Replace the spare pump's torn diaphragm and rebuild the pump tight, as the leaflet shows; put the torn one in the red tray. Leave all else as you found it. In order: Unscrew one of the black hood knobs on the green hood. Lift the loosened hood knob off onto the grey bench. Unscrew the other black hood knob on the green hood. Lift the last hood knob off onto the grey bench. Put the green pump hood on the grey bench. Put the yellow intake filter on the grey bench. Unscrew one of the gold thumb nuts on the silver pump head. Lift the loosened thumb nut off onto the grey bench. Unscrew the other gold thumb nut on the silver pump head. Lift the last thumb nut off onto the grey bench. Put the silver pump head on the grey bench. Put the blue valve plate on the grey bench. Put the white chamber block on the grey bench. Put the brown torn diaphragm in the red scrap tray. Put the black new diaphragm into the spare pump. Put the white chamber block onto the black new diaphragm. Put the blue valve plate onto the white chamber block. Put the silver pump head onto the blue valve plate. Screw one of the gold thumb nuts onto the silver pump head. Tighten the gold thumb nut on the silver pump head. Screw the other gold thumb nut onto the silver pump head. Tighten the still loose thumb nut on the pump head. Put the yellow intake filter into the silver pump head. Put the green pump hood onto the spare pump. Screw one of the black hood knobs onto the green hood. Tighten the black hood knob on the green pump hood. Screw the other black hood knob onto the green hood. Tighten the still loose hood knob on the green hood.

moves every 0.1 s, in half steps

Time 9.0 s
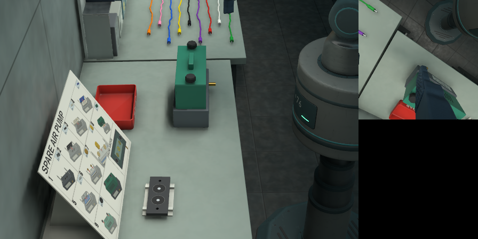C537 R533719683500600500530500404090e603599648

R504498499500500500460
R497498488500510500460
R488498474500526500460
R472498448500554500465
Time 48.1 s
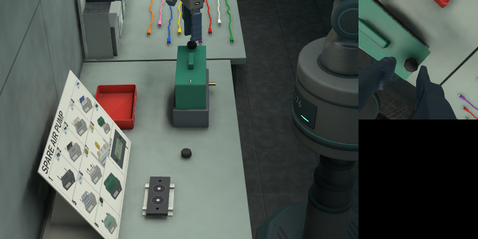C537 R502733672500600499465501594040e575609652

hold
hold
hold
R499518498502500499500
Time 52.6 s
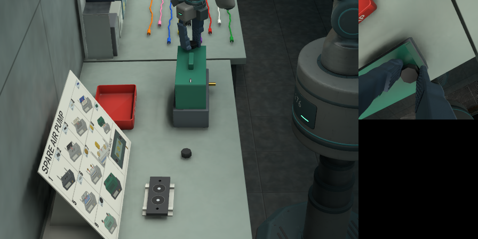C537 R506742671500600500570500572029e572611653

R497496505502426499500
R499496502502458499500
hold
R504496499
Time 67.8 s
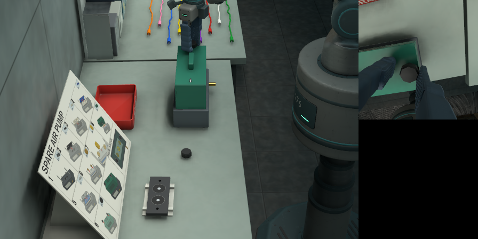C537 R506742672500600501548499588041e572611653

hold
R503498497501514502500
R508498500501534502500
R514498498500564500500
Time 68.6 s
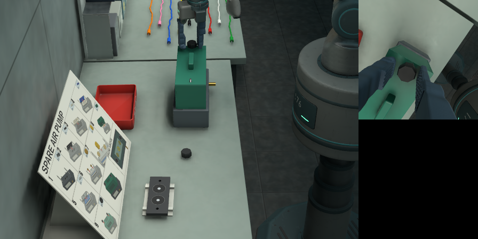C537 R508742669500600501600500510041e574610651

R502498479500620500500
R496498480501620502500
R494498481501620502500
R489498484499620502500
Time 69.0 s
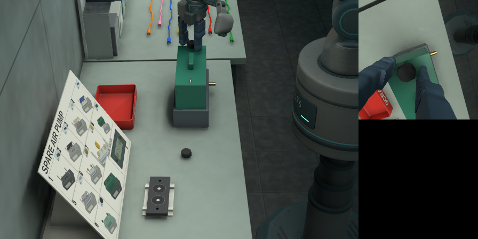C537 R507742665500600501572501431041e573610650

R486496487498620501500
R485498490498620501500
R483498492501620502500
R483498499501620502500
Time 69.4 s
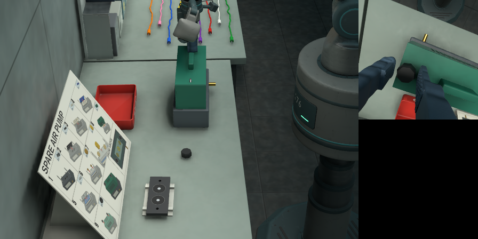C537 R503742663500600501494501400041e571611649

R482496503501620502500
R484496509501620502500
R487498512501620502500
R489498514501620502500
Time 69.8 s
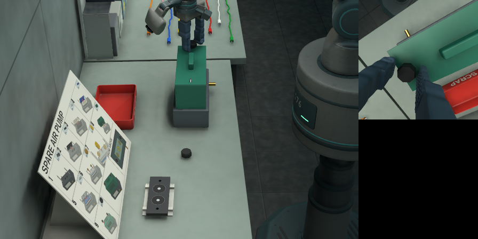C537 R500742665500600501420500440041e569613650

R494498516501620502500
R499496517501620502500
R501496518501620502500
R504498515500606500500
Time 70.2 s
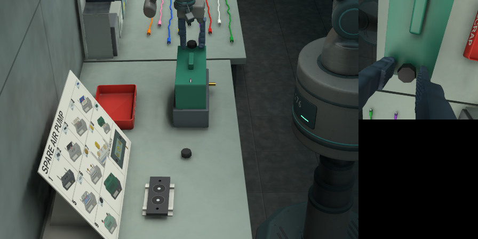C537 R499742669500600500402500522041e568613652

R506498513500582500500
R508498506502550499500
R510498499502522499500
R510498493500504500460
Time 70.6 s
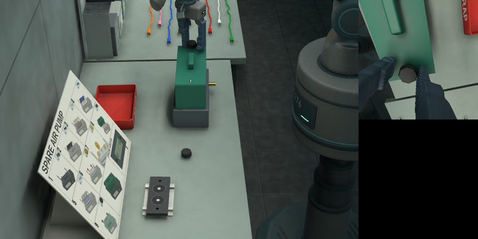C537 R500742670500600501414500551041e568613653

hold
hold
hold
hold
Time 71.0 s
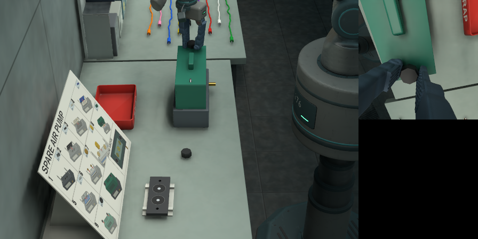C537 R500742670500600500414500551029e569613652

R504496499500500500500
R503496497500488500500
R503496495500466500500
R502496491500436500500
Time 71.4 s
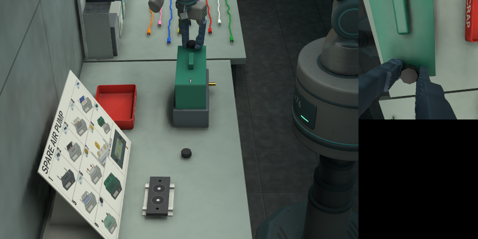C537 R500742669500600501407500536029e569613652

R500496487500406500500
R504496484500388500500
R506496484500380500500
R508496485499380498500
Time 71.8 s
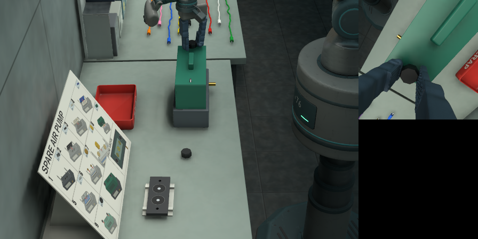C537 R500742667500600501409500458029e569613651

R511496486499380498500
R513496488500380500500
R516496491500380500500
R517496493499380498500
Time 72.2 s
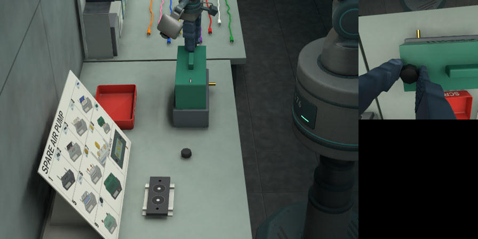C537 R503742665499600500473500404029e571612650

R518496497501380498500
R516496499501380498500
R518496503499380498500
R516496506500380500500
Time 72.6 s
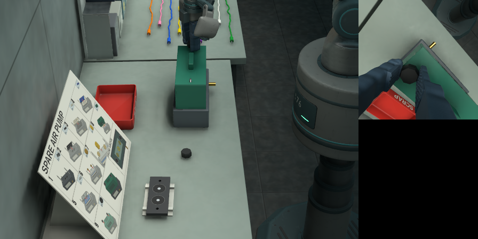C537 R506742665499600500556500417029e572611650

R513496509502380499500
R511496509501380498500
R507496510501380498500
R505496511502380499500
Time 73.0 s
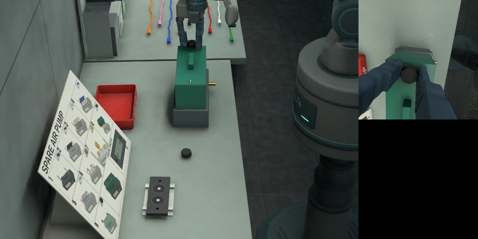C537 R507742668499600500599501488029e573610651

R501496512502380499500
R499496511502380499500
R496496509502378499500
R496496507502392499500
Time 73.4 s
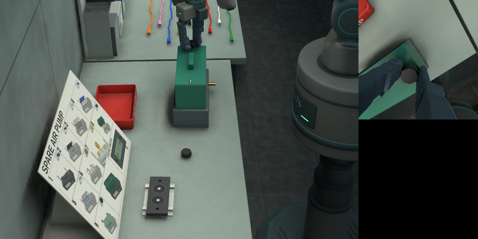C537 R506742671500600500573500568029e573611652

R497496503502418499500
R498496501502450499500
R501496498502476499500
hold
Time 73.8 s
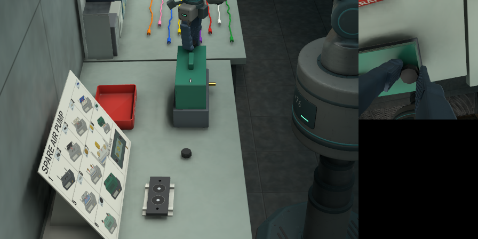C537 R505742672500600500549500587029e572611653

hold
R503496497502500499512
hold
hold
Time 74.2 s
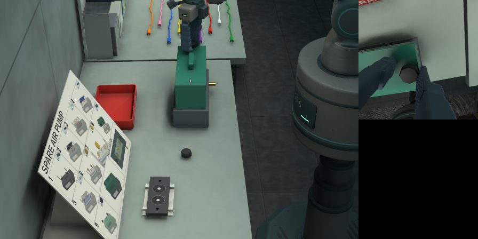C537 R506742672500600500548500588041e572611653

hold
R503496497500506500500
R508496498500524500500
R512496499501548502500
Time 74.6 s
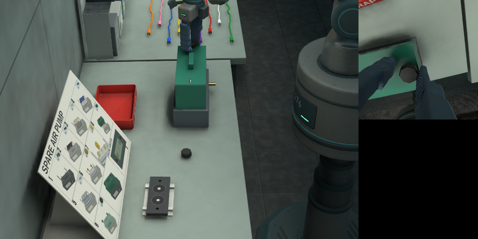C537 R506742672500600500557499582041e572611653

R515496494501580502500
R515498487500606500500
R511498482500618500500
R508498479500620500500
